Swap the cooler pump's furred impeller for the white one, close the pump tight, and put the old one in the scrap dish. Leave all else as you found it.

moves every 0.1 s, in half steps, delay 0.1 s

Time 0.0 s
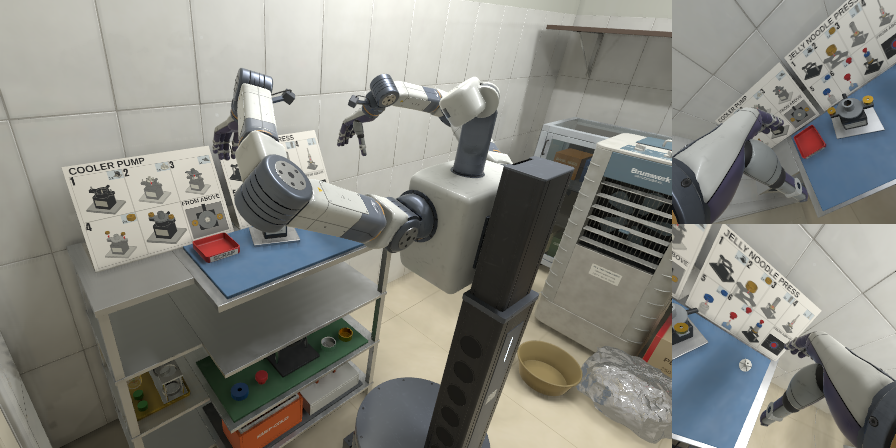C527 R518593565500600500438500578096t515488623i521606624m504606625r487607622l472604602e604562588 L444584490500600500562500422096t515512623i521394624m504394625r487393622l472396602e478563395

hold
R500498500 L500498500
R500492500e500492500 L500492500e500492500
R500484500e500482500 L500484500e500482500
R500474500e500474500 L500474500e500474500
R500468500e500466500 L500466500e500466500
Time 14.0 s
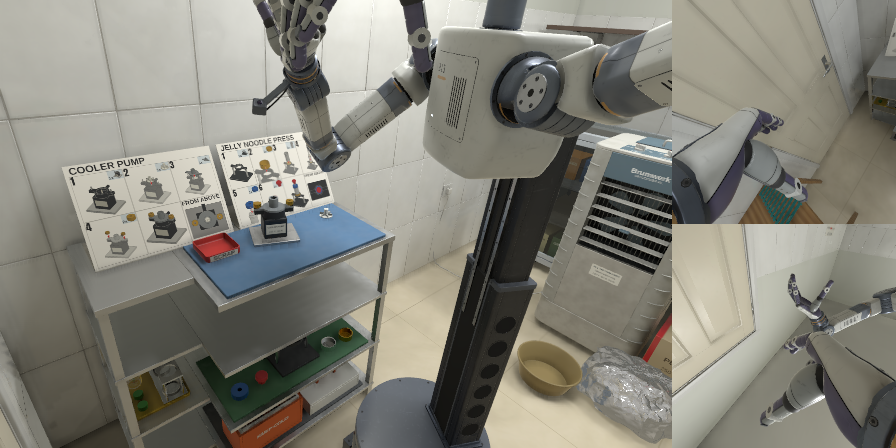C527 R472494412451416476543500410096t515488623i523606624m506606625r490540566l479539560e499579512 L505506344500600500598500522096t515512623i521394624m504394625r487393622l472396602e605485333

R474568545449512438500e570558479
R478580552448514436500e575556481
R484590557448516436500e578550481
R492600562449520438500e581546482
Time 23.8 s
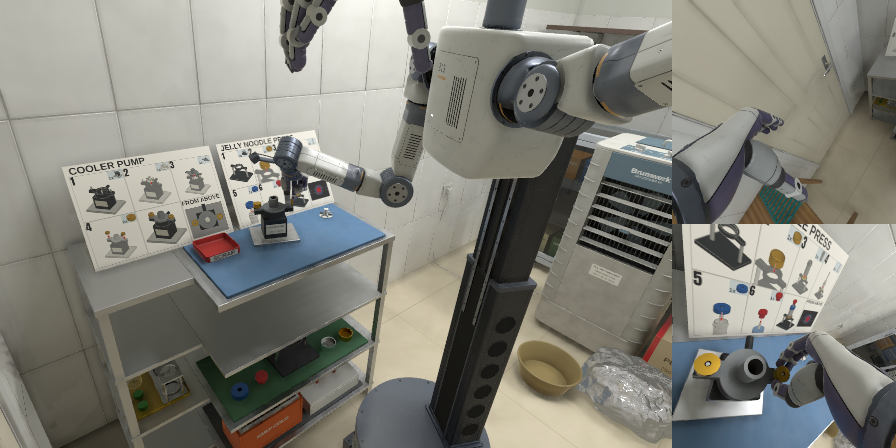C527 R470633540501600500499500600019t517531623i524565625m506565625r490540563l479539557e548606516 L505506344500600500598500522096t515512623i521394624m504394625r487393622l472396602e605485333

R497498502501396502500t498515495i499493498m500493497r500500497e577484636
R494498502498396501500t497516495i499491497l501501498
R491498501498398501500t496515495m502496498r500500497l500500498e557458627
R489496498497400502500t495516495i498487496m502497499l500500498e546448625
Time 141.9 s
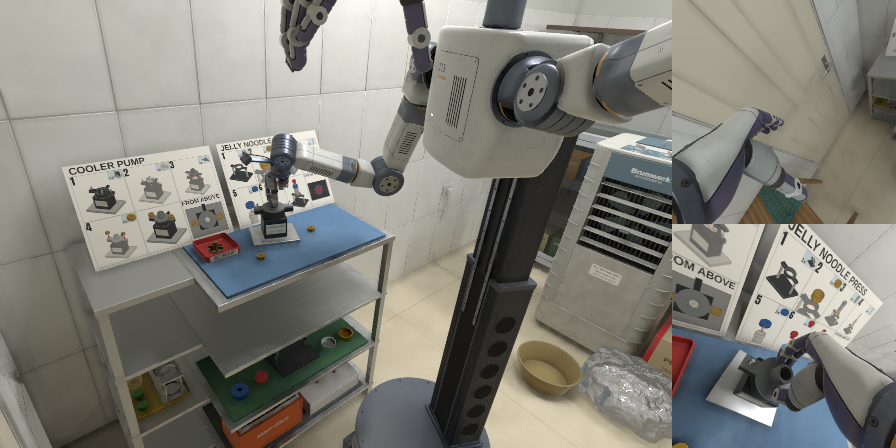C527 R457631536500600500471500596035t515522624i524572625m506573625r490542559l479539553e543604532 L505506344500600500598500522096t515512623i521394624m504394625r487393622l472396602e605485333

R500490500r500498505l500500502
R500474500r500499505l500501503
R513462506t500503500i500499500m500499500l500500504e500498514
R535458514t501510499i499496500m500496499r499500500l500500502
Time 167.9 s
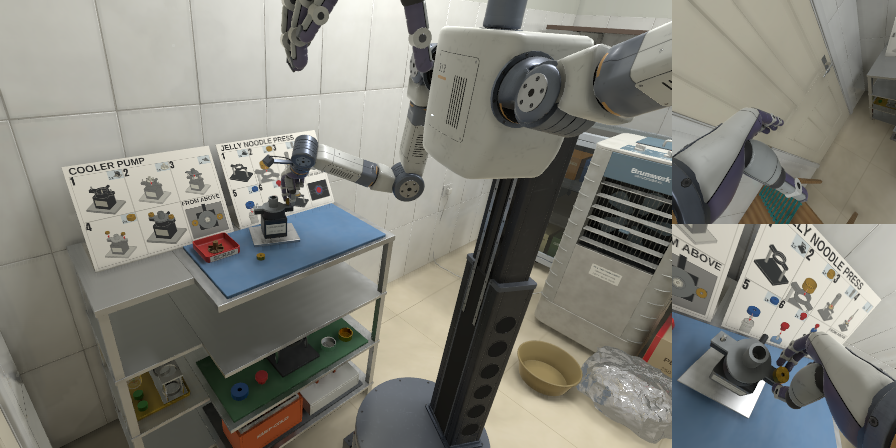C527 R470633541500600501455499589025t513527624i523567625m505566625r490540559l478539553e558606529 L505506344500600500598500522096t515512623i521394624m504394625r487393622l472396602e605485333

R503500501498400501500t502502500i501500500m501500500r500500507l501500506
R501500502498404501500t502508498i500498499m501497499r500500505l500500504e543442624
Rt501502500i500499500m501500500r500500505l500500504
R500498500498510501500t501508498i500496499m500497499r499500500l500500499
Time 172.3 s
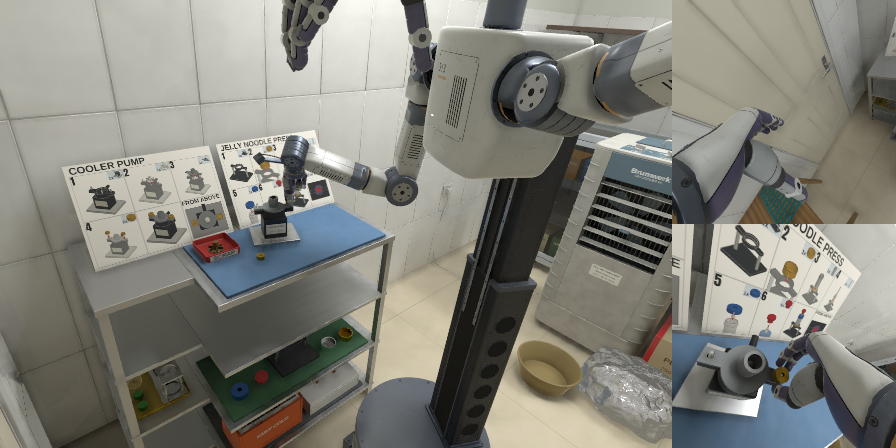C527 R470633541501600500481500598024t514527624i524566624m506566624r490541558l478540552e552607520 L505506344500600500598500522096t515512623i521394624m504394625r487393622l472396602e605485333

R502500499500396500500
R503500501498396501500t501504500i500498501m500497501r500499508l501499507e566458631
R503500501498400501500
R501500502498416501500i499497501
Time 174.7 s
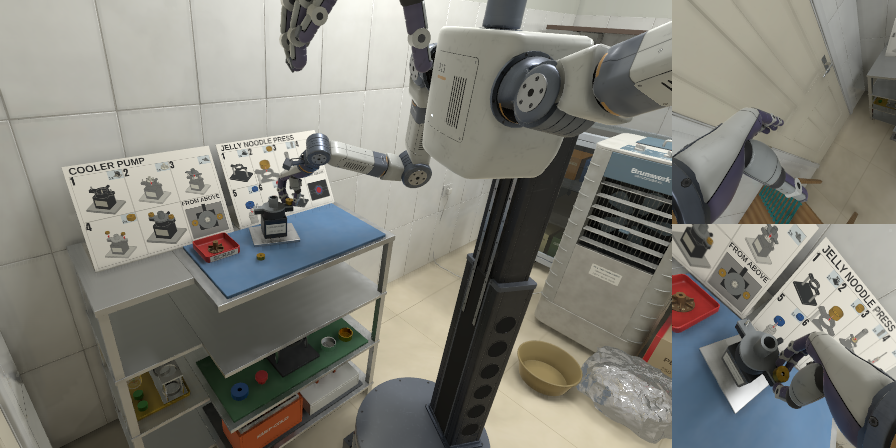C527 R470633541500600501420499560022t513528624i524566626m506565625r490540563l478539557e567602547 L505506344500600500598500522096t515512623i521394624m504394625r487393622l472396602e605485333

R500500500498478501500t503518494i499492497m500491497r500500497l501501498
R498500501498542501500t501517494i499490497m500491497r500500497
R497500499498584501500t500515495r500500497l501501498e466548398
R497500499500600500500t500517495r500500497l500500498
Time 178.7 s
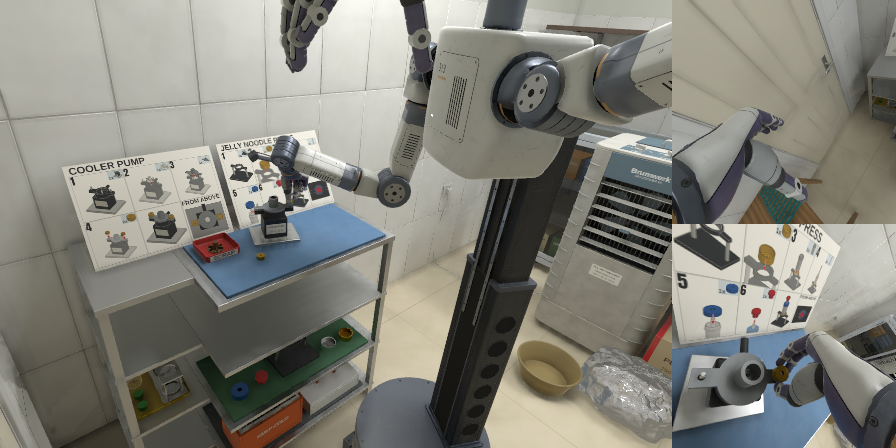C527 R470633541501600500508500600020t511529624i524566625m506563624r490541558l478541553e546606515 L505506344500600500598500522096t515512623i521394624m504394625r487393622l472396602e605485333

R500500500501396502500i500501500m500501500e583490630
R502500499500396500500i500499500m500499500e577476643
R503500501497396499500t501498500m500499500r500500501l500499501
R503500501497398499500t504503501i500496500m500499502r500499508l501499507
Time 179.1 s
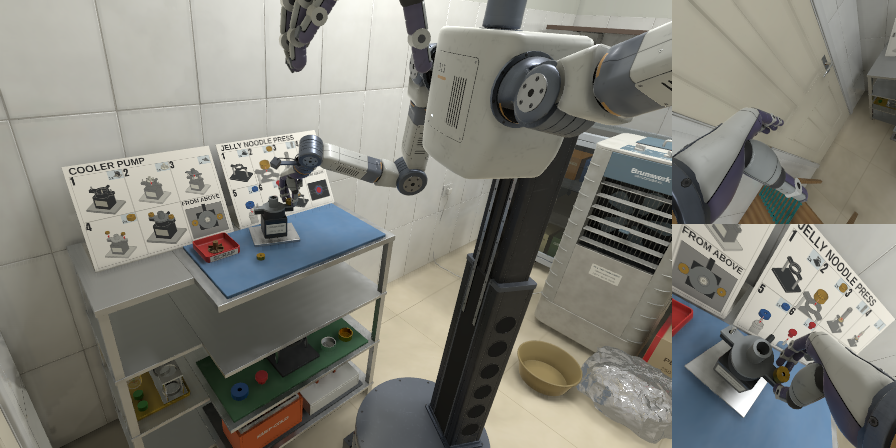C527 R470633541501600501439499579024t511527624i524567625m506565623r490541558l478540553e562605538 L505506344500600500598500522096t515512623i521394624m504394625r487393622l472396602e605485333

R503500501498404501500t504504500i500499500m500502501e544440621
R502500499t503510498i499497499m500499500r500500504l500500503
R500500500498512501500t502515495i499494498m500495498r500501498l500500498
R499500498498566501500t502517494i499491497m500493497r500500497
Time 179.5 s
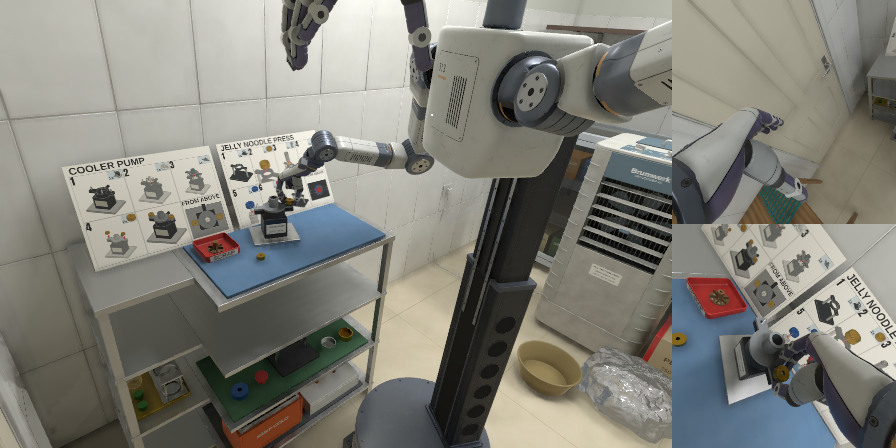C527 R470633541500600501408500540020t515531624i524566625m506566624r491540565l479539558e570595560 L505506344500600500598500522096t515512623i521394624m504394625r487393622l472396602e605485333

R499500498500592500500t502514496i499493498m500495498r500500497l501501497
R497500499500602500500t502515495i499492498m500494498r499500497e441544381
R497500499502606499500l501501498e424526411
R498500501502608499500t503517495i498491498m500492498r500500497l500500498e414512424
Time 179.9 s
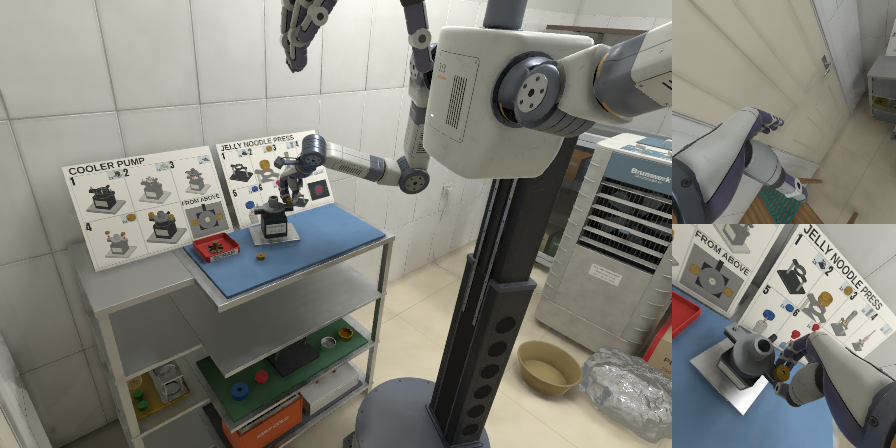C527 R470633541500600500449500586018t514532623i524565625m506565624r490540561l479540555e564604540 L505506344500600500598500522096t515512623i521394624m504394625r487393622l472396602e605485333

R498500501502606499500r500501497l500500498
R497498502500602500500
R497498502500600500500r500501498l500501498e416490371
R500500500501558497500t501509498i500496499m500497499r500500499l500500499
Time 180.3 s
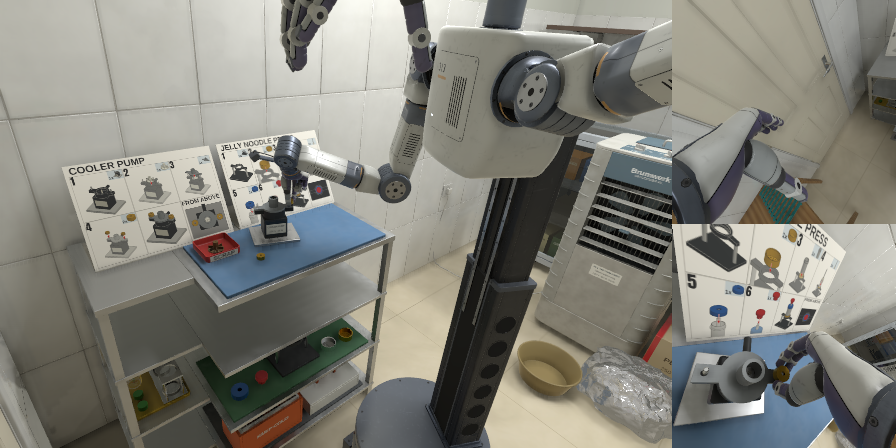C527 R469633541499600500519500598018t514531624i523564625m506564625r490541558l479540553e547606523 L505506344500600500598500522096t515512623i521394624m504394625r487393622l472396602e605485333

R502500499501490497500t501500500i500501500m500500499r500499501l500500501
R502500503502436499500t500497500i500502500m500501500
R502500503500408500500t500496500i500502500m500502500
R503500501500398500500i500502500e586506590
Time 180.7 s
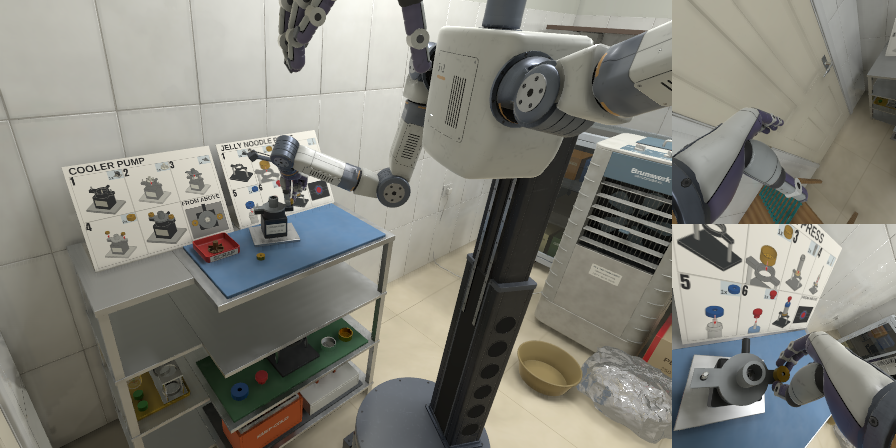C527 R469633541500600500507500600022t514529624i524566625m506566625r490540558l478541553e546606515 L504506344500600500598500522096t515512623i521394624m504394625r487393622l472396602e605485333

R502500499501396502500i500501500e583492627
R502500499501396502500t500499500r500500502l500500501
R501502502500396500500l500500502
R501500502498400501500t501502500i500499500r500500507l501498506
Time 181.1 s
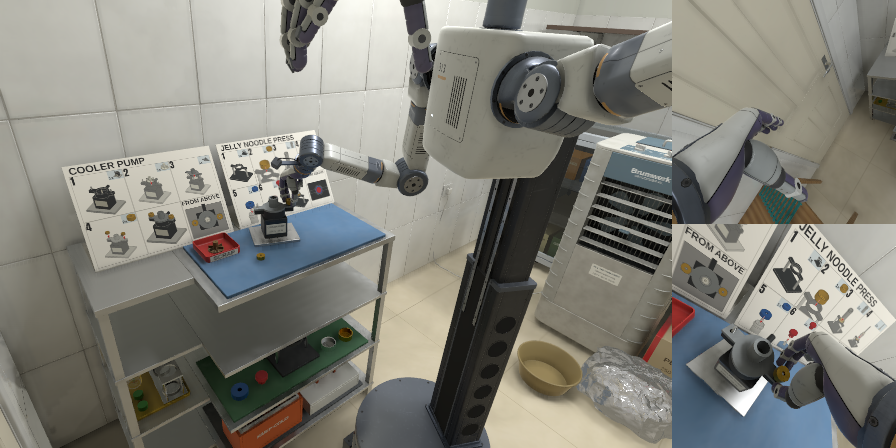C527 R470633541500600501438499579025t514527624i524568625m506567625r490540559l478541554e562605537 L505506344500600500598500522096t515512623i521394624m504394625r487393622l472396602e605485333

R501498502498406501500t501508498i500496499m500497499r500500505l501499504
Rt502515496i500492498m500493498r500501500l501500500
R498500494498510501500t502518494i500490497m500492497r500500497
R496500490498564501500t502516495i500489497r500500497
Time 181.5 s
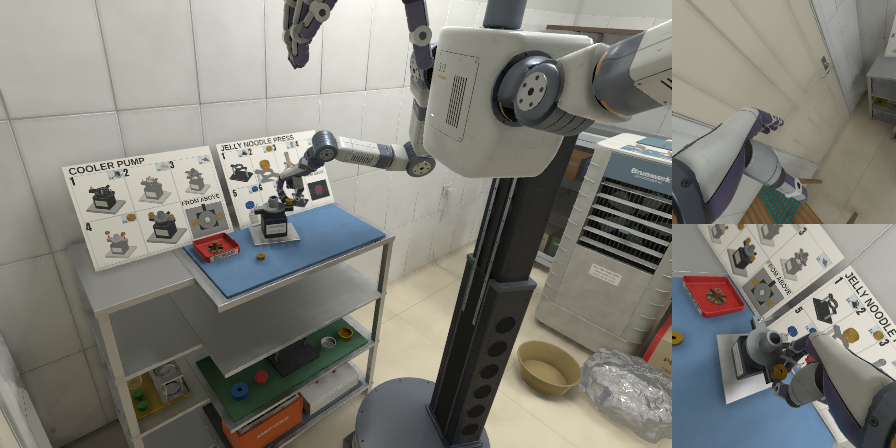C527 R470633542500600501409499541019t515531623i523568625m506563623r490541563l479540557e571597557 L505506345500600500598500521096t515512623i521394624m504394625r487393622l472396602e605485333

R495500492498592501500t502516495i500489497r500500497l500500498e455550384
R495498492498604501500t505515496m499496499l500500498e434538393
R494500494500608500500i499491498m499495499r500500497l500500498e419522414
R493500497500608500500t508515496m500493498r500501497l500501498e410514415
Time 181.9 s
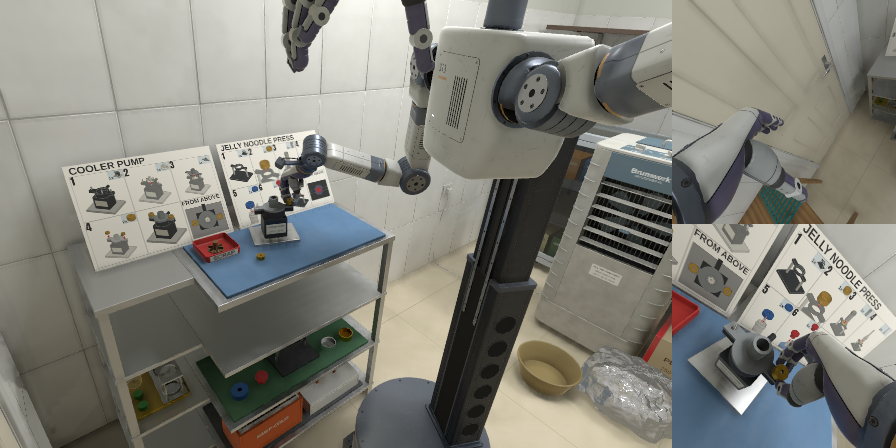C527 R471633541500600500450500586016t511534623i524566625m506563623r490540560l479540554e564605539 L505506344500600500598500522096t515512623i521394624m504394625r487393622l472396602e605485333

R493498500500606500500
R493498500500604500500t508517495m500495499l500501498
R491498501502600499500t508518494r499501499e412486383
R493500500502576499500t509516495m500496498e429480389
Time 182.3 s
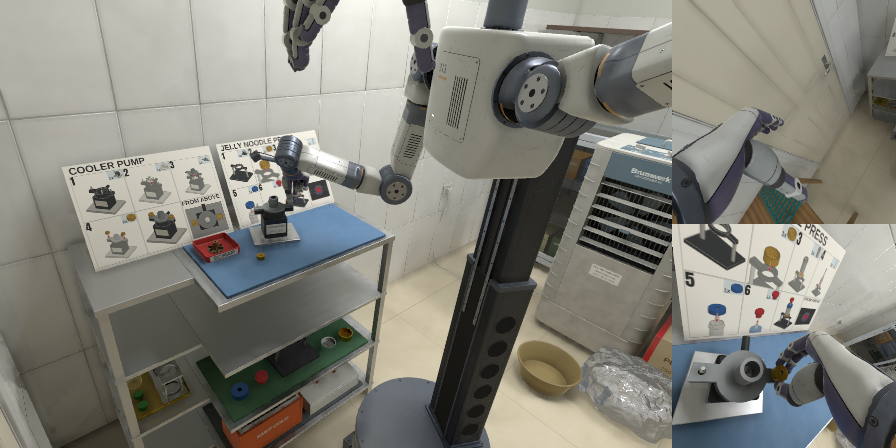C527 R470633541500600500519500598016t512532624i524565625m506561624r490541557l478541552e548606522 L505506344500600500598500522096t515512623i521394624m504394625r487393622l472396602e605485333

R494500499502540499500t509515495i499494498m500497498r499501499l500501499
Rt508513496r500501499
Rt507512496
Rt507515495i498491498m500496498
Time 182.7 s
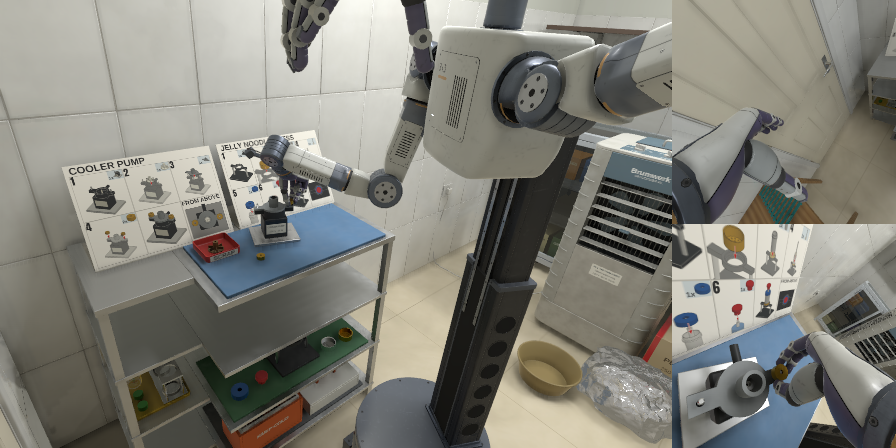C527 R470633540501600500542500591016t514532623i524566625m506562623r490542556l478542551e539604507 L505506344500600500598500522096t515512623i521394624m504394625r487393622l472396602e605485333

R495500503500496500500t506512496i499493498
R495500503501470502500t502504499i500498500m500499500e526510538
R496500505501438502500t500499500i501501500m500501500
R496500505500414500500t500497500i500503500m500503500e574516576
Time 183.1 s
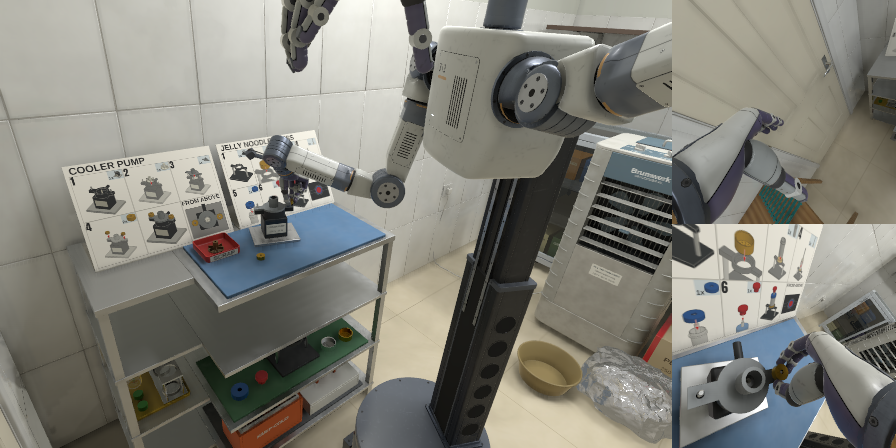C527 R470633541501600500529500596018t514532623i524567625m506562623r490543556l478542551e541605510 L505506343500600500598500522096t515512623i521394624m504394625r487393622l472396602e605485333

R496500505500402500500t500498500
R498500504500396500500i500501500e582498618
R501500502500396500500i500498500
R503500501498396501500
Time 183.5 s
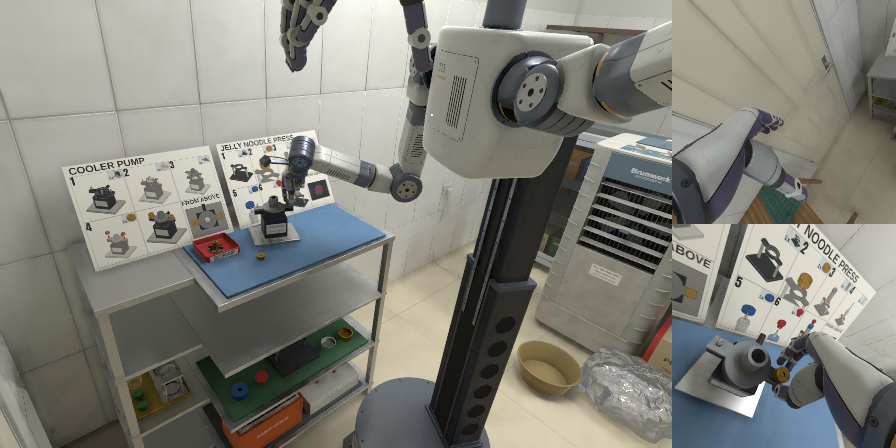C527 R469633541501600501462499592024t514528624i524569625m506565623r490543556l478542551e557606528 L505506344500600500598500522096t515512623i521394624m504394625r487393622l472396602e605485333

R503500501498396501500t501499501i500495500m500499502r500498510l501497509
R502498503498400501500t501502500i500499500m500502501
R501498502498416501500t502510498i500495499m500498500r500499506l501498505
R498500497498478501500t502518494i500491497m500494497r500501498l500501498e509482532
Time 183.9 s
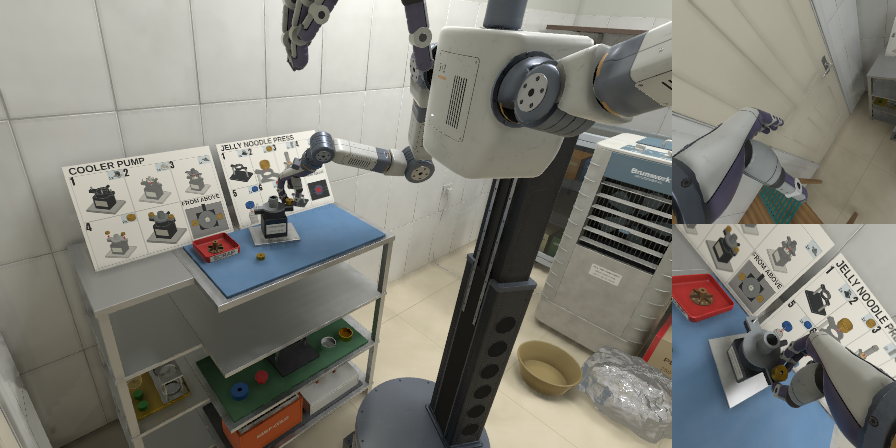C527 R470633542501600501411500546023t515529624i523568626m506565625r490540565l479539559e570599552 L505506344500600500598500521096t515512623i521394624m504394625r487393622l472396602e605485333

R497500492498540501500t502519494i500489497m500492497r500500497l501500497
R496500490498584501500i499489497r500500497l501500498
R495500492498600501500t505517495i499489497r500500497l500500498
R494500494500608500500t507516495m500497499l500500498e426534402
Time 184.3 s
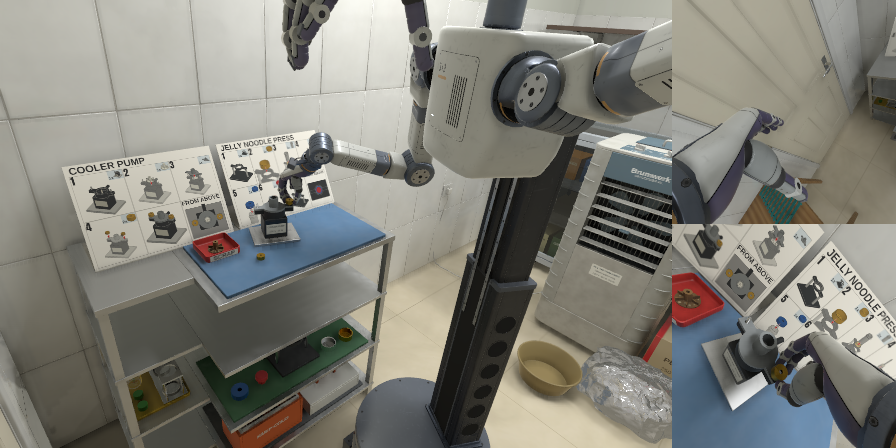C527 R471633542500600500427500568014t511533623i523566625m506560622r490541561l479539556e569601548 L505506344500600500598500522096t515512623i521394624m504394625r487393622l472396602e605485333

R493498497500610500500t509516495r500500497l500500498e413520418
R492498498500608500500m500496499r500501497l500501498
R492498498500606500500
R490498499502602499500t510515495i499492498m500498500l500501498e410492399
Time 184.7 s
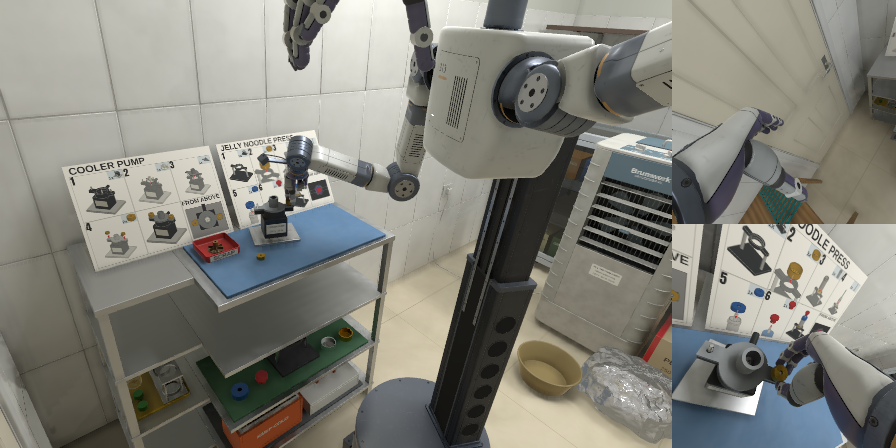C527 R471633541500600499492501600014t510533623i524565625m506559622r490541558l479540553e554606529 L505506344500600500598500522096t515512623i521394624m504394625r487393622l472396602e605485333

R491498501502586499500t508511497i499495499m500499500e420484392
R492500503503528501500t503504500i500498500l500499500e471492440
R492500503503462501500t500499500i500501500m500501500r500500501e529506512
R495500503503418501500t500497500i500502500m500502500l500500501e567514569
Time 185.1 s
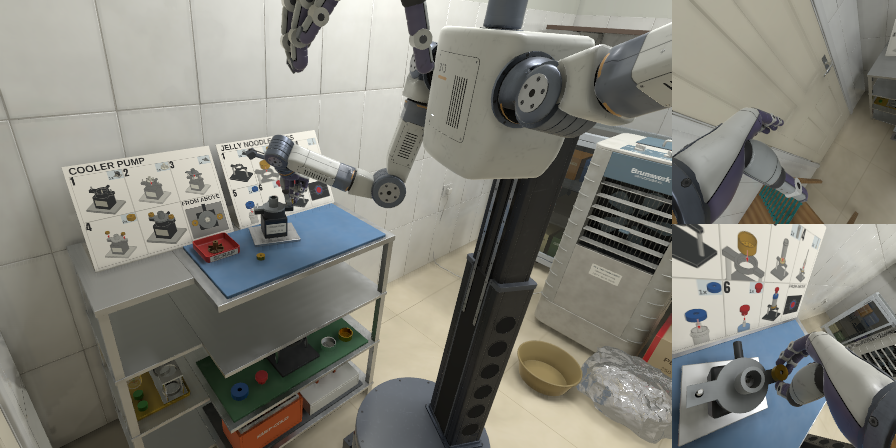C527 R470633541500600500528500596016t510532623i524566626m506560623r490542557l478540552e542605511 L505506343500600500598500522096t515512623i521394624m504394625r487393622l472396602e605485333

R497500502500404500500t501497500i500503500m500503500
R497500502500398500500i500502500e580496622
R499500498500396500500i500499499
R502500499500396500500m500500499
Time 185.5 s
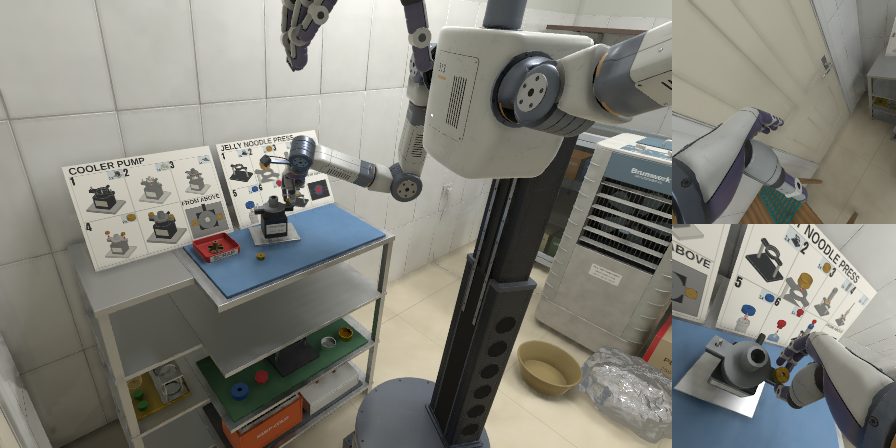C527 R469633542501600501462500592023t510528624i524569625m506564623r490542558l478541553e557606528 L505506344500600500598500522096t515512623i521394624m504394625r487393622l472396602e605485333

R504500500498396501500t505500501i500495500m501504502r500499508l501498507
R504498502498402501500t505507499i500498500m501500501r500499507l501499506
R502498499498418501500t505514497i499495499m500496500r500500503l501500502
R497500495498478501500t503518494i499491497m500492497r500500497l501500497
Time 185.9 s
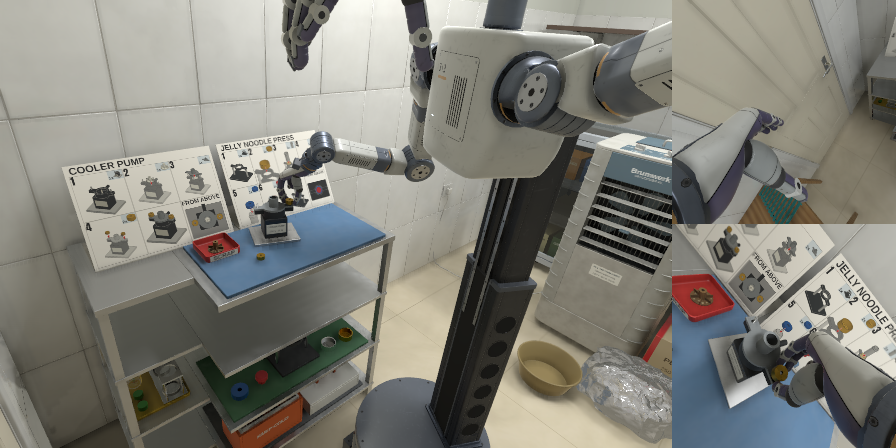C527 R470633542501600502411500545022t515530624i523568626m506565625r490541564l479539558e570599553 L505506344500600500598500521096t515512623i521394624m504394625r487393622l472396602e605485333

R496500490498542501500t502518494l501500497
R496500490498584501500t502518494i500489497m500495498r500500497l500500498e466552394
R495500492498602501500t505517494m500497499r500500497l500500498e445548381
R494500494500606500500m500495499l500500498e427532404
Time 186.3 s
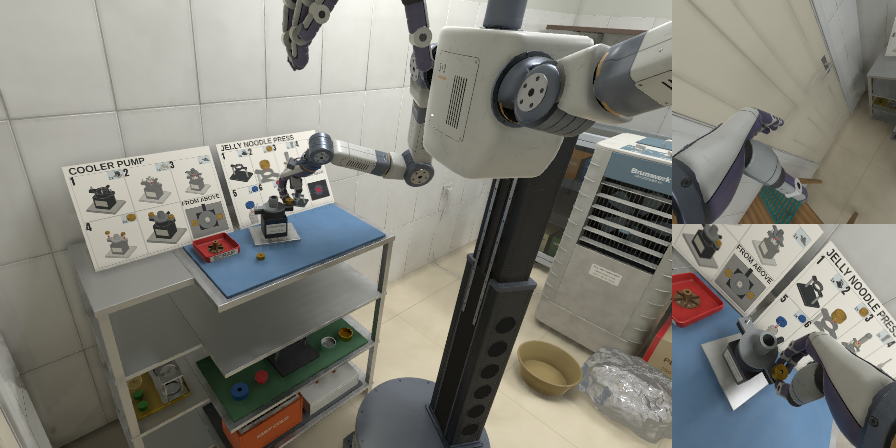C527 R471633542500600501428500569016t511533623i523566625m506561623r490541561l479539555e569601548 L505506344500600500598500522096t515512623i521394624m504394625r487393622l472396602e605485333

R493500497500606500500t508517495r499501497l500501498e415518414
R493500500500608500500
R492500498500608500500
R493498500502604499500t510517494i499494498m499496498r500501498l500501499e410494396
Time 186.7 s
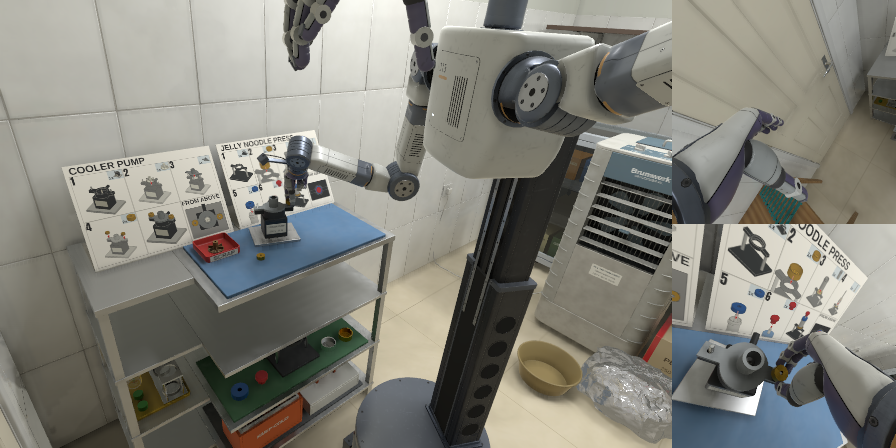C527 R470633541500600499492501600016t511532623i524565625m506561624r490541557l479540552e554606529 L505506344500600500598500522096t515512623i521394624m504394625r487393622l472396602e605485333

R493498500502586499500t508513496i499496499m500497499r500501499e423486390
R494500502502526499500t503504499i500499500m500499500
R497500502503462501500t499499500i500501500m501501500r500499501l500499501
R498500504503418501500t499496500i500502500m500502500e570514569
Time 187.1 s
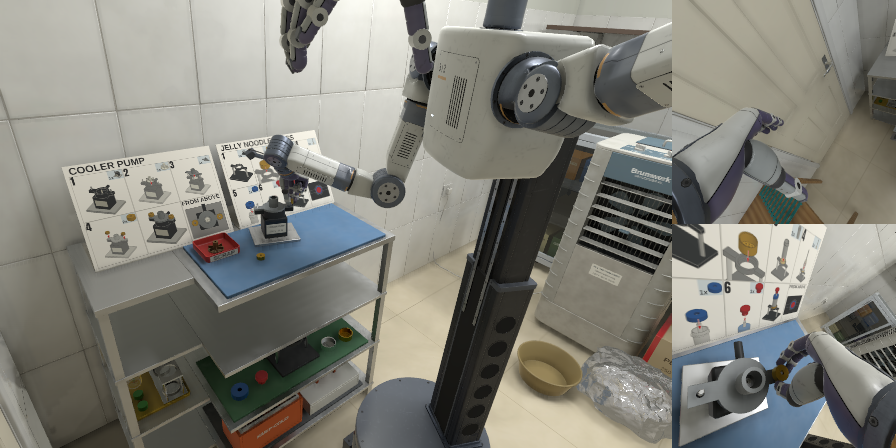C527 R470633541501600500528500596018t511531623i523566625m506562624r490542557l478541552e542605511 L505506343500600500598500522096t515512623i521394624m504394625r487393622l472396602e605485333

R497500502501404502500i500503500m500503500
R498500501500398500500i500501500e582496626
R502500499500396500500i500498500
R503500498500394500500
